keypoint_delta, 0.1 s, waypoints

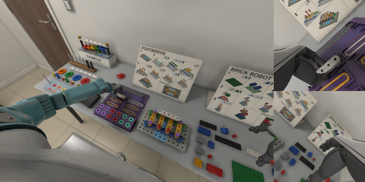R 414 416 104, 0 100 0, 43 0 90, 96, tips 15 -12 123, 21 106 124, 4 106 125. L -137 647 507, 1 100 3, -42 3 -91, 20, tips 15 -29 124, 24 -64 126, 6 -64 125. Base. Camera 670, 0 77 64, 100 0 0

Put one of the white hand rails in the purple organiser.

L500501500506500513494500487t500497500i500502500m500501500 B500500500
